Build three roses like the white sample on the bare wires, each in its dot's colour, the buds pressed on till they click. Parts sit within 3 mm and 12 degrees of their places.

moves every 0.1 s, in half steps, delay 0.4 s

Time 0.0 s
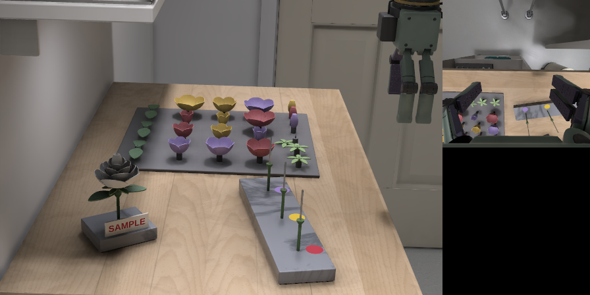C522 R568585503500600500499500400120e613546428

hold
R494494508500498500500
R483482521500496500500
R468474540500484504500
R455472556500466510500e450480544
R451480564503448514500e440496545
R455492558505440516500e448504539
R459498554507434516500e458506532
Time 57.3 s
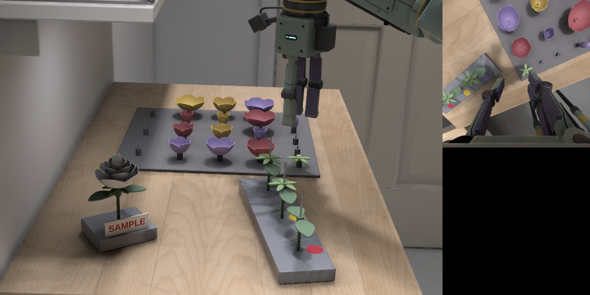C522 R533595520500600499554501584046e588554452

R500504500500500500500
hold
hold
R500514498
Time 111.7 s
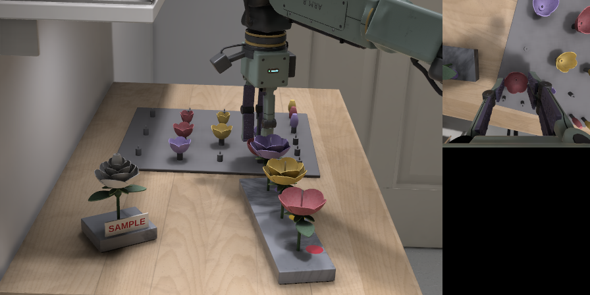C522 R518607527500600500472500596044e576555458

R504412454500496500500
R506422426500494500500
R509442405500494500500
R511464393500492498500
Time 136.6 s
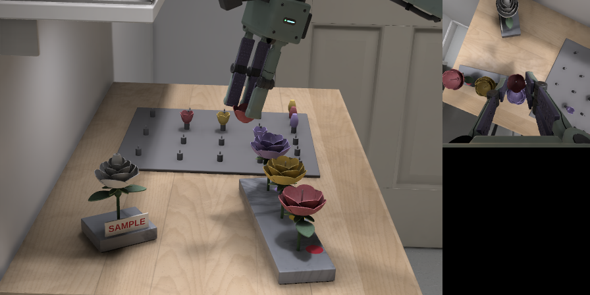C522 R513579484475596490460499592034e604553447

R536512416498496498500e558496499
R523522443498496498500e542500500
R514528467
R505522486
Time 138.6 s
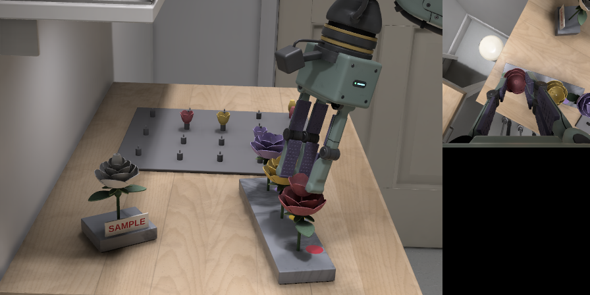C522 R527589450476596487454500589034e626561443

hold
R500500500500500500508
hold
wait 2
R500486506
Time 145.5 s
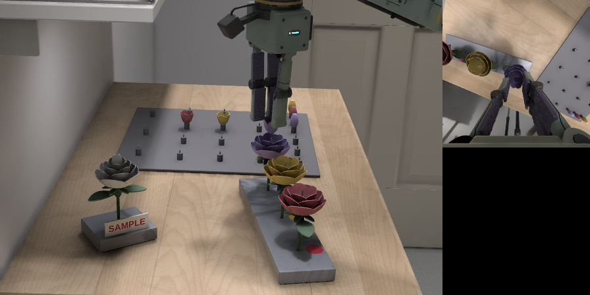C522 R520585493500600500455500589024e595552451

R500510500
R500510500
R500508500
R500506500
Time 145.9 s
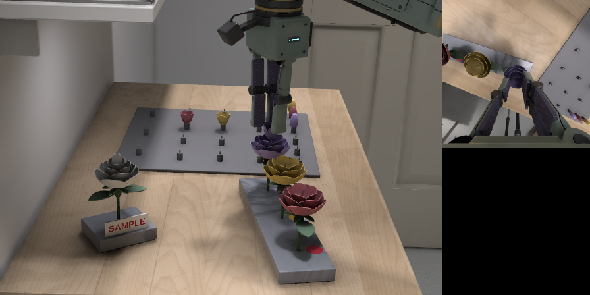C522 R520587493500600500454500589024e595553450

hold
hold
hold
R500500500500500500507
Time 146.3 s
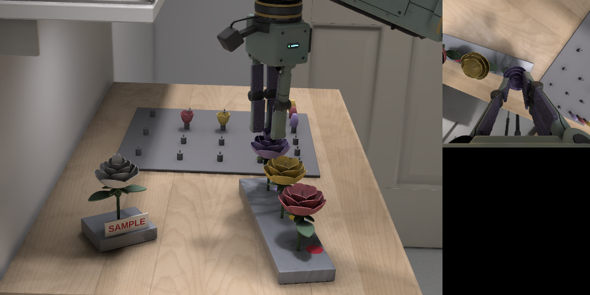C522 R520589493500600500454500589024e595554450

hold
hold
hold
R500486506
R497464516
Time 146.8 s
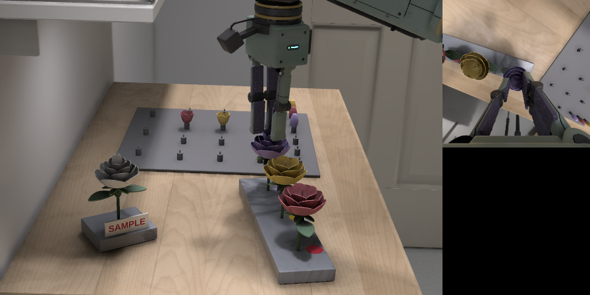C522 R520589493500600500454500589026e595554450

R490460543500504500500
R482480577500506500500
R475502601500508500500e434488535
R473514611498508500500e428492542
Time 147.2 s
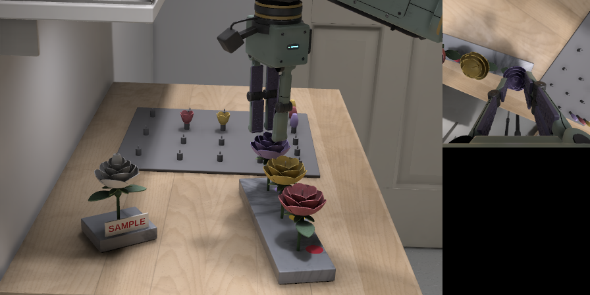C522 R520588494500600500454500589031e594552451

R473520613500508500500
R475524611500508500500
R475524607500508500500
R475528607502510502500
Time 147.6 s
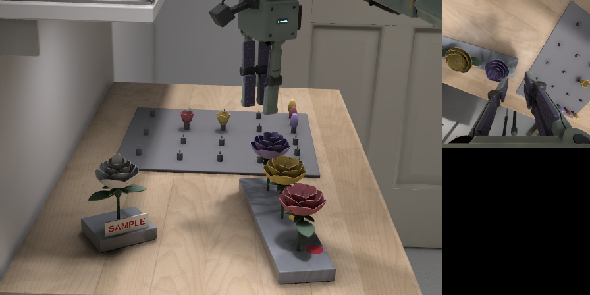C522 R516584511500600500459500591031e582548458

R475528607502510502500
R475530607502508500500
R477530599500506500500
R480534587500506502500
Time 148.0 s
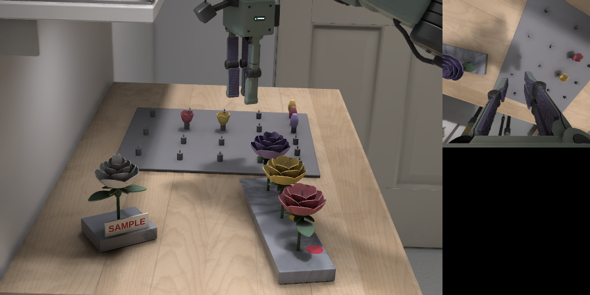C522 R510589534501600499464501593031e567547470

R485538563502506502500
R490542539
R495534518
R498516506
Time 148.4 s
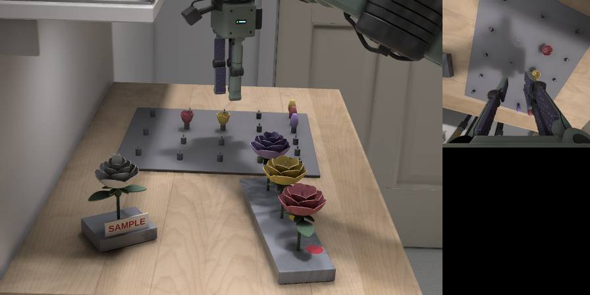C522 R505596556501600499470501595031e554548484

hold
hold
hold
R502510500
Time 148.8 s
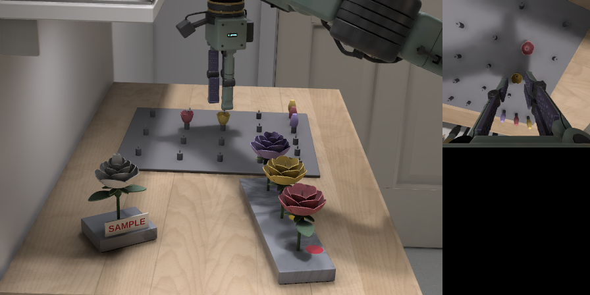C522 R503603564500600500472500596031e551551488

R502520500
R500522498
R500518500
R500510500
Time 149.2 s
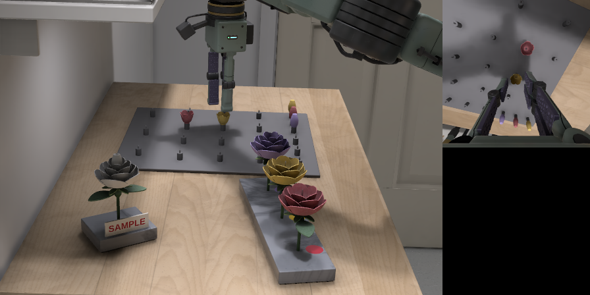C522 R503603564500600500472500596031e551551487

hold
hold
R500500500500500500491
hold
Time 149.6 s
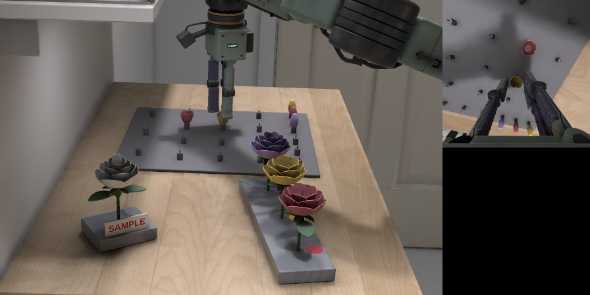C522 R504608564500600500472500596031e550553487

hold
hold
hold
hold
R500492500
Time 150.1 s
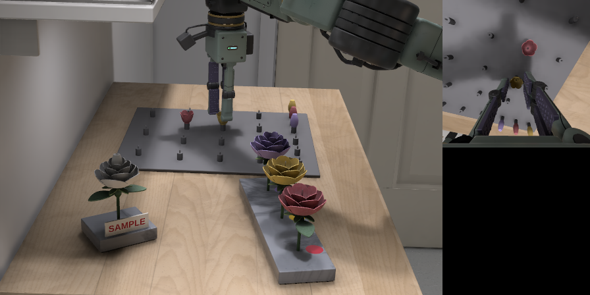C522 R503608564500600500472500596025e550553487

R500482500
R500464500
R502448496
R505432478e516478491
R510428451500498500500
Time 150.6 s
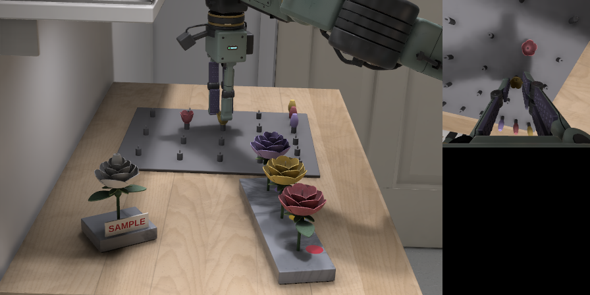C522 R503607564500600500472500596024e551552487

R514442425500496500500
R520466409498494500500
R521476401498494498500
R521478399500494498500
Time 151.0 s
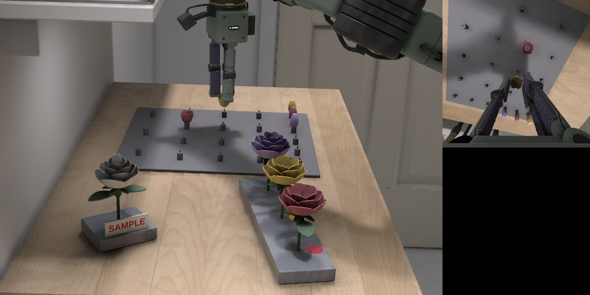C522 R504595561500600500472500596024e554547484

R521478399500494500500
R521480397500494500500
R521482399500494498500
R521482397500494498500e558512453
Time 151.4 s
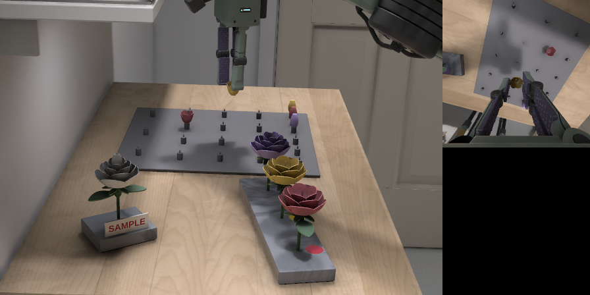C522 R508587541500600500468500595024e566545472

R521486397498494498500e556514459
R521488397498494500500e558514461
R523492397498494500500
R523494397498494500500
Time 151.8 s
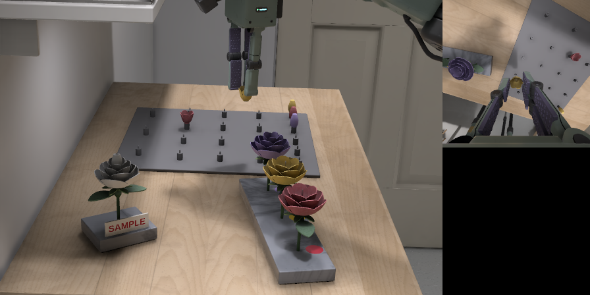C522 R513583520500600501464499593024e579547460

R521498399500494498500
R521498401500494498500
R520504407498494500500e555494485
R516510423498494500500e552486491
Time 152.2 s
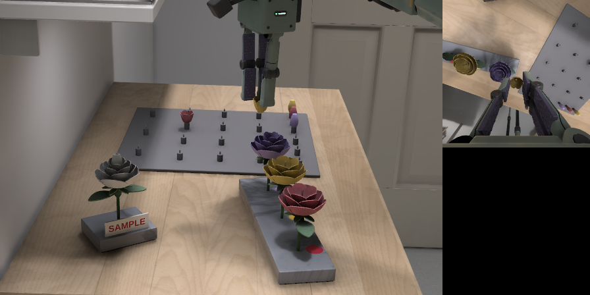C522 R518580497500600500460500591024e592550452

R511520447e534498492
R505528470
R501522488
hold
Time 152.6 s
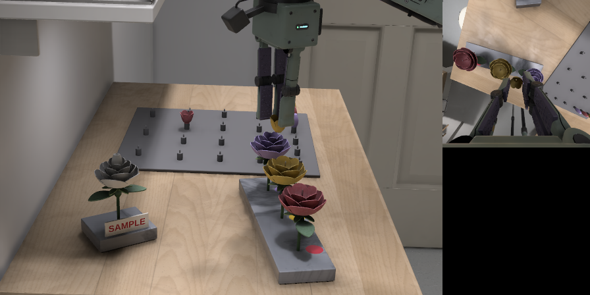C522 R522581477500600500456500590024e603550449

hold
hold
R500504500
R500508500
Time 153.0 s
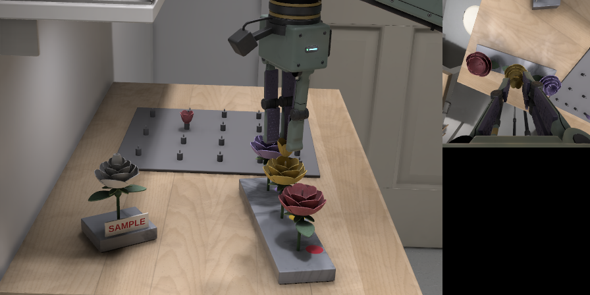C522 R523585472500600500455500589024e605552448

R500510498
R498510500
R500510500
R500508502
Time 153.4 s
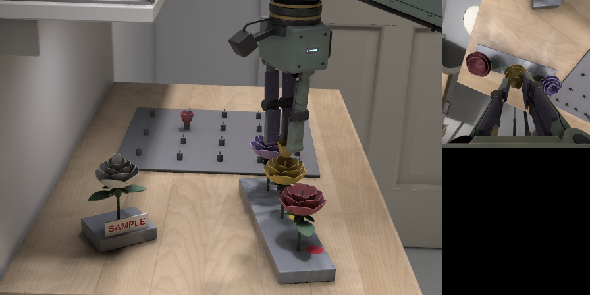C522 R523586472500600500455500589024e605552447

R500510500
R500512500
R500510500
R500506500
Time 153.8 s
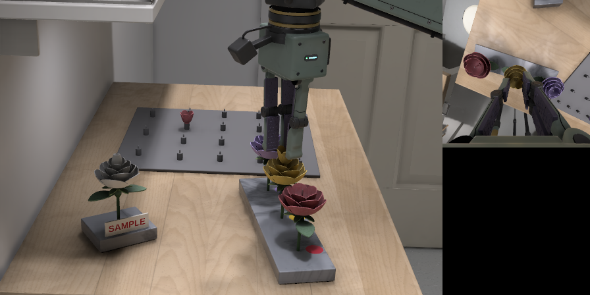C522 R523588472500600500455500589024e606553447

hold
hold
hold
R500500500500500500507
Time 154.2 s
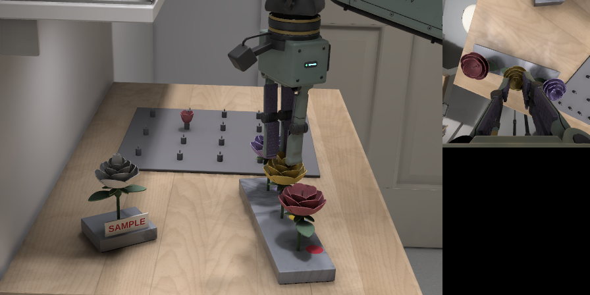C522 R523590472500600500455500589024e606554447

hold
hold
hold
R498486504
R496464510
